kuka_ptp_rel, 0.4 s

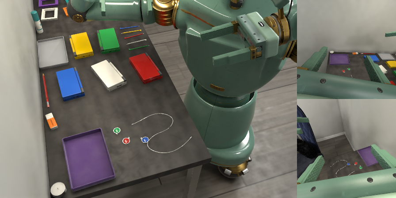R joints 97 65 0 141 -117 107 4, 441 -232 1104, 80 51 -32, 55 -83 5, 110. L joints 121 42 -50 129 -127 71 22, 511 25 1122, 58 -79 -21, -81 -58 -8, 87. Torso joints 88. Camera 1016 138 1515, -59 -31 -75, -46 89 -1

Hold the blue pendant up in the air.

R: PTP_REL {A1 -0.05, A2 0.02, A3 0.09, A4 0.01, A5 0.04, A6 0.01, A7 -0.01}
L: PTP_REL {A1 -1.44, A2 -5.91, A3 -8.66, A4 -7.02, A5 6.40, A6 1.60, A7 -13.68}
L: GRIP(64.0)
